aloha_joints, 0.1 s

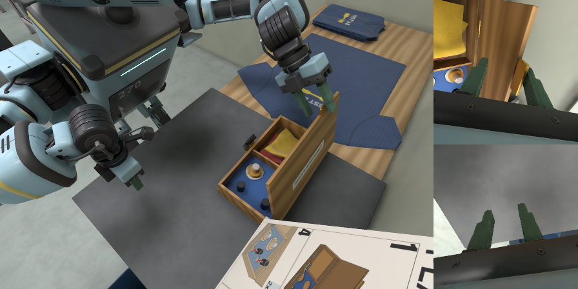R joints 125 63 -80 131 101 -99 -19, 383 -259 953, 0 1 -100, 100 -1 0, 36. L joints 134 32 -87 96 -118 78 -26, 665 140 1072, 71 -2 -70, 70 -2 71, 52. Torso joints 358. Base. Camera 718 -310 1464, -38 44 -81, 77 63 -2
[2.344, 0.566, -1.511, 1.671, -2.054, 1.365, -0.456, 0.47, 2.181, 1.092, -1.395, 2.295, 1.763, -1.724, -0.336, 0.33, 0.358, 0.000, 0.000, 0.000]

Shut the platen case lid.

[2.345, 0.649, -1.537, 1.911, -2.111, 1.412, -0.302, 0.47, 2.185, 1.091, -1.393, 2.294, 1.767, -1.728, -0.335, 0.33, 0.356, 0.000, 0.000, 0.000]
